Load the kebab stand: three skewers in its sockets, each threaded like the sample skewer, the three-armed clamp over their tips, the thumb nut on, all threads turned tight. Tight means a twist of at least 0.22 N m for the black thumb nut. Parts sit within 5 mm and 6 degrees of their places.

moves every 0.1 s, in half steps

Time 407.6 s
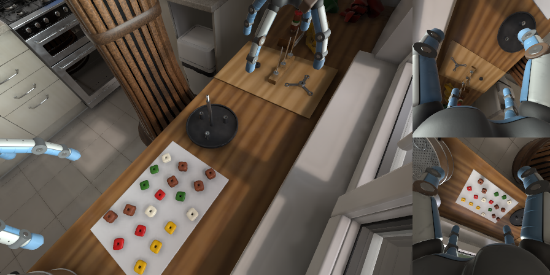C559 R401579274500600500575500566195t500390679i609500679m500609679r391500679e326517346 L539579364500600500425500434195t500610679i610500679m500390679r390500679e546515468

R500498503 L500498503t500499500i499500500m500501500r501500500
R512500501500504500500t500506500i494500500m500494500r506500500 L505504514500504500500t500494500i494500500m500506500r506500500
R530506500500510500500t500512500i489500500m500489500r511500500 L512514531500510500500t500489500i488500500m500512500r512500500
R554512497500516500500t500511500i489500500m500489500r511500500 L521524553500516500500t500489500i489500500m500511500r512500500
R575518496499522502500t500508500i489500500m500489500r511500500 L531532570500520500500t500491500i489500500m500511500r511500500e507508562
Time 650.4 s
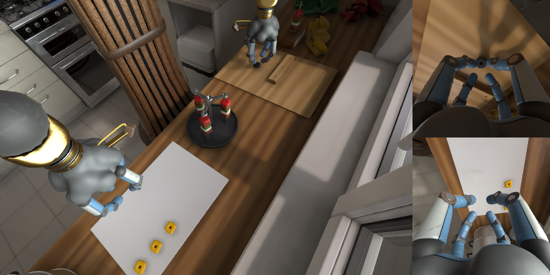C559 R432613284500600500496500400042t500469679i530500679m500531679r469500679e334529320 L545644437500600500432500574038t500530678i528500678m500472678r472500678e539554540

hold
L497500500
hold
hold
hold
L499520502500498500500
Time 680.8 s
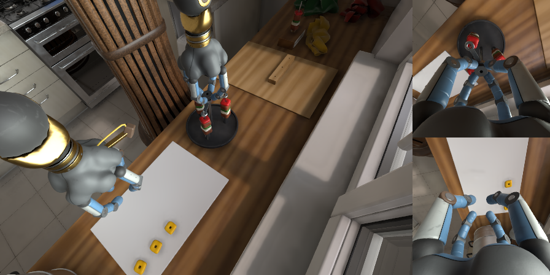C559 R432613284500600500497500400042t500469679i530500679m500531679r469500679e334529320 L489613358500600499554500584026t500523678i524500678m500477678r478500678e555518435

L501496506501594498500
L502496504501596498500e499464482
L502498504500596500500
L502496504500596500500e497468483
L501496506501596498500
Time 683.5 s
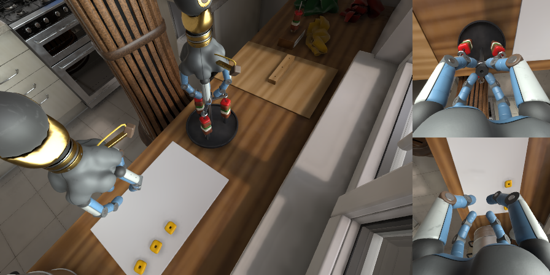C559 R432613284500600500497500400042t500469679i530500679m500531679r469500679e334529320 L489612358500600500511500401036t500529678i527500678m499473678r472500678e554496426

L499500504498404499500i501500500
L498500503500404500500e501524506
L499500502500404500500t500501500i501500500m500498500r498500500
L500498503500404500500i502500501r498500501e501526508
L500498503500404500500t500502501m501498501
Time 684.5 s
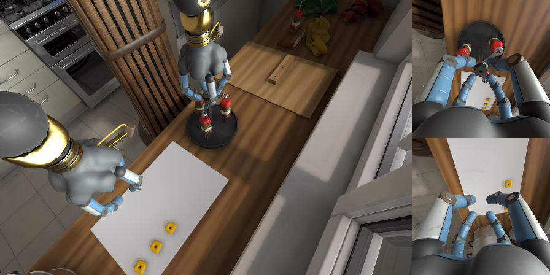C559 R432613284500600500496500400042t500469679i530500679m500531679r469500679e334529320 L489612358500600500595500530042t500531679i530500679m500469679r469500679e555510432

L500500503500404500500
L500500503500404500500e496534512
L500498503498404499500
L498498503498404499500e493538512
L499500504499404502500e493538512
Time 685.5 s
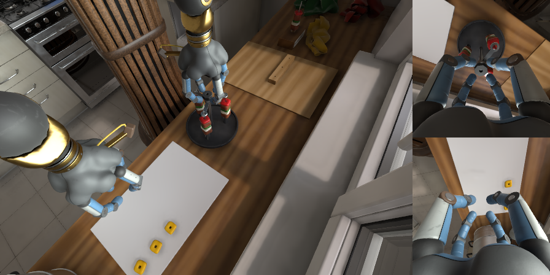C559 R432613284500600500497500400042t500469679i530500679m500531679r469500679e334530320 L489612358500600500436500577042t500531679i530500679m500469679r469500679e552532441

L500500503500400500500e481544513
L499500504500400500500
L498498503498410499500e477542511
L499498502498446499500
L500498503
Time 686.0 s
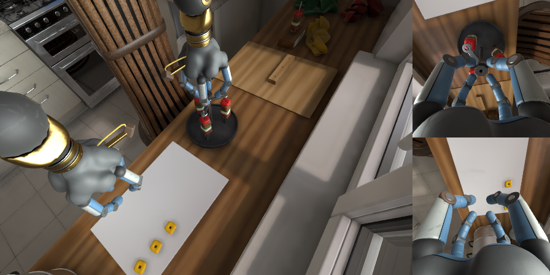C559 R432613284500600500496500400042t500469679i530500679m500531679r469500679e334529320 L489612358500600500400500509042t500531679i530500679m500469679r469500679e547543445

hold
hold
L500498503500502500500t500496500i497500500m500503500r503500500
Lt500494500i495500500m500505500r505500500
L500498503500504500500t500494500
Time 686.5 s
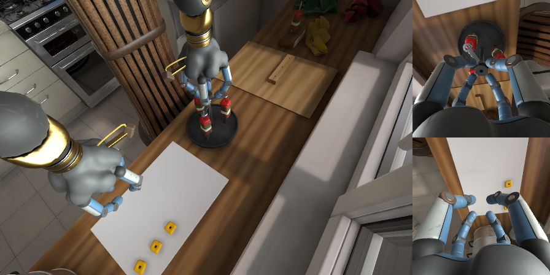C559 R432613284500600500496500400042t500469679i530500679m500531679r469500679e334529320 L489612358500600500400500507037t500528679i528500679m500471679r471500679e547543444

L500500503500506500500t500494500i495500500m500505500r505500500
L500500503500512500500t500499500i495500500m500505500r505500500
L500498503500524500500t500498499i499500500m500501500r501500500
L502498504500554500500t500494497i494500497m500505497r505500497e513470485
L502500504500586500500t500490495i489500494m500509494r510499494
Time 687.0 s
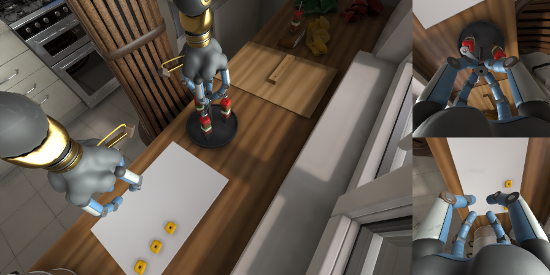C559 R432613284500600500496500400042t500469679i530500679m500531679r469500679e334529320 L489613358500600500405500531029t500525679i524500679m500476678r476501679e549539443

L500498503500600500500t500489494i487500492m500512493r512499493e518450479
L502498504500602500500i487501493
L502496504500600500500e513452479
L502496504500598500500
L502496504500596500500e509456481
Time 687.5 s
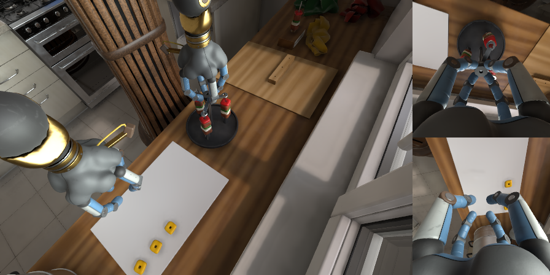C559 R432613284500600500496500400042t500469679i530500679m500531679r469500679e334529320 L488613358500600500470500595026t500523678i523500678m500477677r477500677e553527438

L502496504500596500500
L502496504500596500500e505456479
L502496504500596500500
L502496504500598500500
L502496504500598500500e498462479
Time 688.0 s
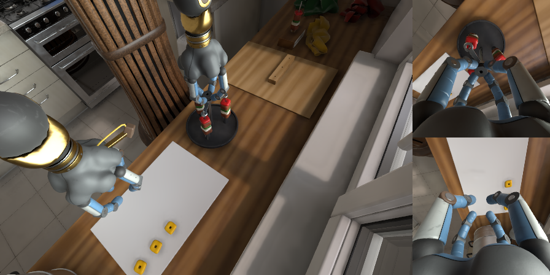C559 R432613284500600500496500400042t500469679i530500679m500531679r469500679e334529320 L489613358500600500558500581026t500523678i523499678m500476677r477499677e555516435

L502496504501596498500
L500496503501596498500
L502496504500596500500e497468483
L502496504500596500500
L502496504500596500500
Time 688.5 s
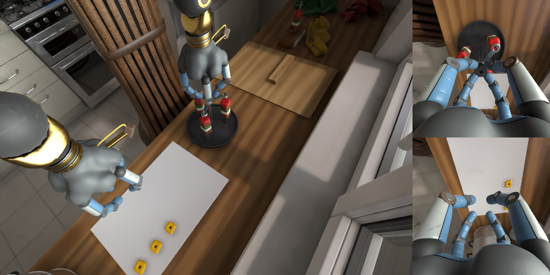C559 R432613284500600500496500400042t500469679i530500679m500531679r469500679e334529320 L489613358500600500600500502026t500522678i523499678m500476677r477499677e555507430

L502496504500596500500e496470485
L502496504500596500500i487503493r511501494
L502496504500598500500
L502496504500596500500e493474485
L502496504498596499500
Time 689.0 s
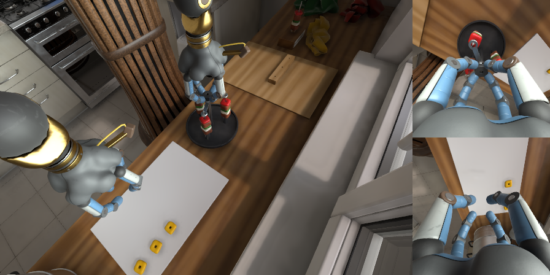C559 R432613284500600500496500400042t500469679i530500679m500531679r469500679e334529320 L489613358500600500561500421026t500523678i523499678m499476677r476500677e554499427

L502496504498596499500
L502496504500596500500e492480487
L502496504501590498500
L502496504500556500500t500491496i488503494m502511495
L502496504500518500500
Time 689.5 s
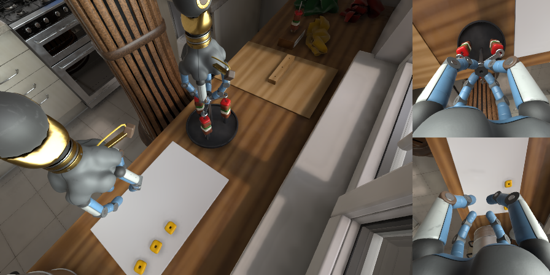C559 R432613284500600500496500400042t500469679i530500679m500531679r469500679e334529320 L489613358500600500488500401026t500523678i523500678m499477677r476500677e553494425

hold
hold
Lt500492496i491502495m501508496r509500496
L502496504500496500500t500497499i497501499m500503499r503500499
L502496504500494500500t500501500i501500500m500499500r499500500
L502496504500490500500t500501500i501500500m500499500r499500500
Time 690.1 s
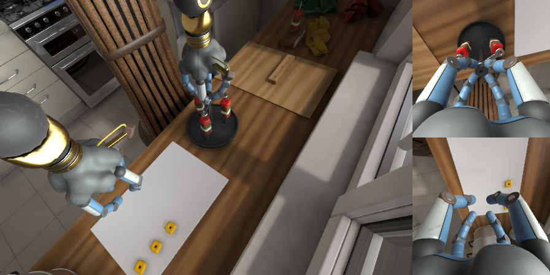C559 R432613284500600500496500400042t500469679i530500679m500531679r469500679e334529320 L489613358500600500486500401028t500525679i524500678m499476678r475501678e553494425

L500498503500486500500t500502499i502500499m500498499r498500499e496498495
L500498503500478500500t500502500i503500500m500497500
L500498503500450500500t500504500i504500500m500496500r496500500
L500498503500420500500t500503500m500498500r497500500
L500500503498408499500t500503499i502500500m500499500e501524506
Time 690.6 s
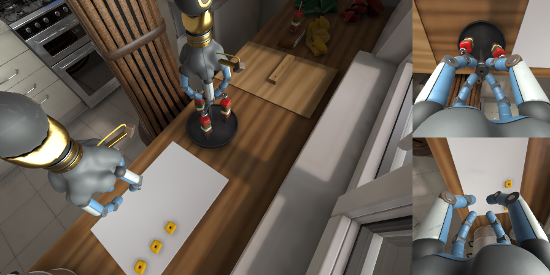C559 R432613284500600500497500400042t500469679i530500679m500531679r469500679e334529320 L489613358500600500526500404037t500529679i527500678m499473677r471500678e554497426

L499500504498408499500t500501500i502500501m500498501r500500501
L498498503500408500500t500501500i502500501r499500501e499524504
L499498502500408500500m500497501
L500500503500408500500i502500500e501526508
L500500503500408500500
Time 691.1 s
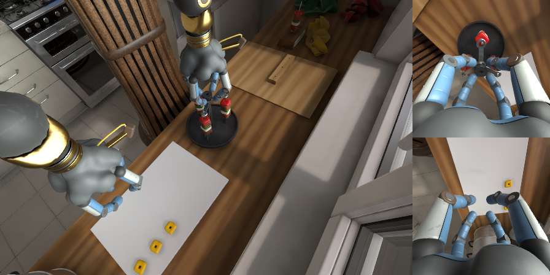C559 R432613284500600500496500400042t500469679i530500679m500531679r469500679e334529320 L489613358500600500592500460041t500530679i530500679m499470678r470500678e555503428

L499498504500408500500e502528511
L500498503498406499500
L500500503500404500500e497532508
L499500504500402500500
L500498503498402499500e497532510
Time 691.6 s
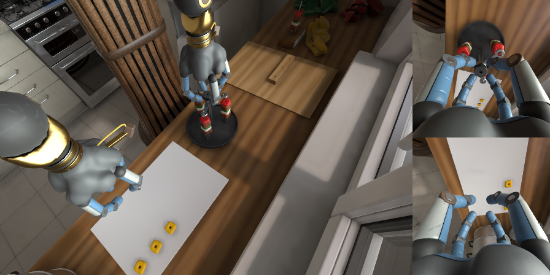C559 R432613284500600500496500400042t500469679i530500679m500531679r469500679e334529320 L489613358500600500587500549041t500530679i531500678m499470678r470500678e555511432

L500498503500404500500
L499498502499404502500e496536512
L499500504500404500500
L500498503498404499500e493538512
L500500503498402499500
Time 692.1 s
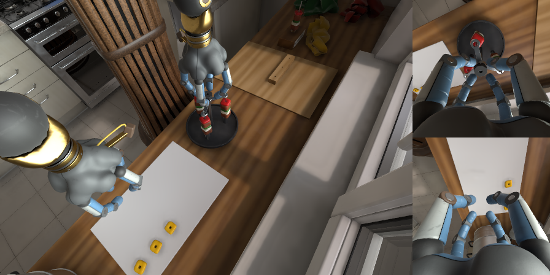C559 R432613284500600500496500400042t500469679i530500679m500531679r469500679e334529320 L489613358500600500521500598041t500530679i531500678m499470678r470500678e554521436

L499500504500402500500e491540513
L499500504500404500500
L500498503498404499500e488540513
L500500503498404499500
L500498503500404500500e483544513
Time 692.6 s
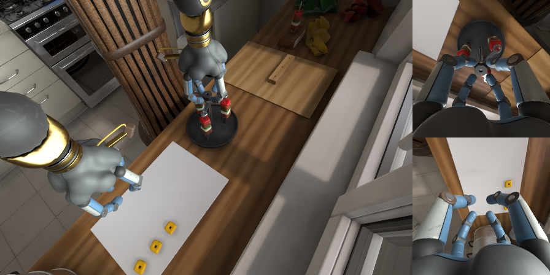C559 R432613284500600500496500400042t500469679i530500679m500531679r469500679e334529320 L489613358500600500427500568041t500530679i531500678m499470678r470500678e551533441

L499498502500402500500
L500500503498400499500e478546513
L499500504498422499500
L499498504498464499500
hold
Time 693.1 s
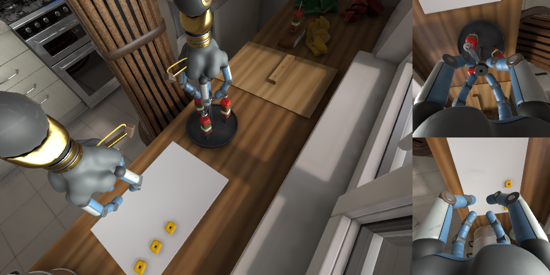C559 R432613284500600500496500400042t500469679i530500679m500531679r469500679e334529320 L489613358500600500400500501041t500530679i531500678m499470678r470500678e547543445

L500498503500500500500
hold
Lt500495500i495500500m501505500r505500500
L500498503500502500500t500490500i490500500m501510500r510500500
L500498503500504500500t500498499i496500499m500504499r504500499
